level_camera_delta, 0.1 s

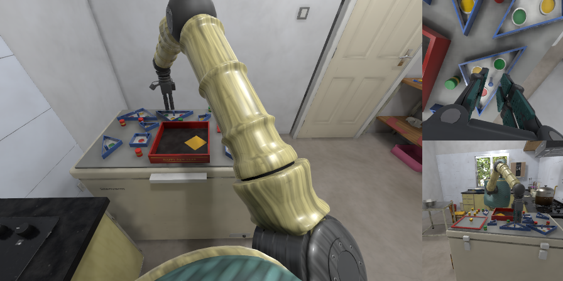R -247 448 859, 0 100 0, -25 0 97, 28. Base. Head -43 40. Camera 1386, 0 64 77, 100 0 0

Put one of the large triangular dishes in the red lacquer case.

R500505500
